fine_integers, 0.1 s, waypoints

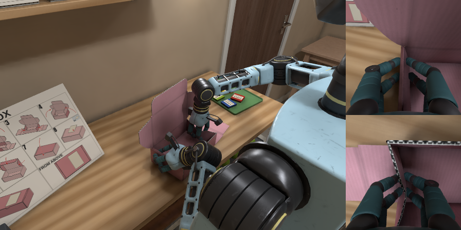R 451 -107 22, 0 0 -100, -22 98 0, 0, tips 17 -6 131, 19 8 131, -19 7 130, -19 -7 131. L 441 98 45, 78 14 -61, 20 -98 3, 5, tips 19 11 130, 19 -11 130, -19 -12 129, -19 18 131. Base. Camera 7 426 659, 59 -52 -61, -66 -75 1
45072,-10692,2176,-3464,31207,-28,0,1747,-571,13053,1857,758,13063,-1857,669,12975,-1857,-710,13093,44087,9845,4473,-27483,-2995,-13461,536,1861,1056,12968,1857,-1100,13008,-1857,-1235,12932,-1857,1750,13063,0,0,0

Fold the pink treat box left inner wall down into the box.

45120,-10739,2085,-3475,31195,-29,39,1847,751,12392,1857,-1326,11889,-1857,-1285,11923,-1857,1546,11870,44087,9845,3873,-27333,-2750,-13351,0,1862,-1004,11859,1857,1959,11106,-1857,1557,11259,-1857,-1419,11266,10,-65,-2
